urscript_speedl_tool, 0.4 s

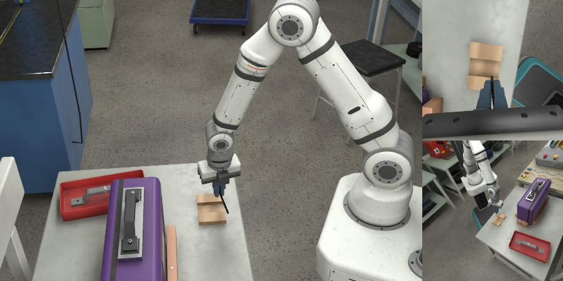R 7 982 1107, -1 99 14, 96 -3 29, 4. Base. Camera 1793, -1 59 81, 100 2 0

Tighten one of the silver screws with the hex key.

speedl(in_tool([-0.115, -0.139, -0.156, 0.03, -0.06, -0.70]), a=5)
rq_move(255)
set_base([0.000, 0.000, 0.000])
